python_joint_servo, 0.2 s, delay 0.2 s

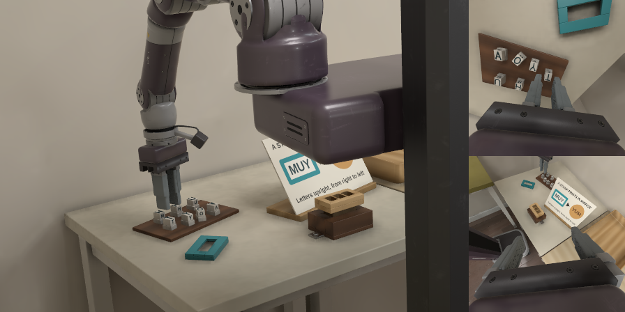R joints 57 31 5 130 53 54 -5, 306 -301 316, 36 64 -68, 93 -27 24, 94. L joints 6 74 13 61 0 33 25, 544 241 68, -1 0 -100, -52 85 0, 23. Torso joints 908. Base. Camera -917 615 578, 91 -32 -27, -36 -93 -8
right.servo_j([0.995, 0.544, 0.092, 2.270, 0.926, 0.945, -0.080])
right.gripper.move(0.094)
left.servo_j([0.111, 1.285, 0.221, 1.069, 0.008, 0.575, 0.434])
left.gripper.move(0.023)
torso.move(0.908)
base.move(0.000, 0.000, 0.000)

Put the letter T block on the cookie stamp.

left.servo_j([0.121, 1.369, 0.208, 1.000, 0.007, 0.573, 0.434])
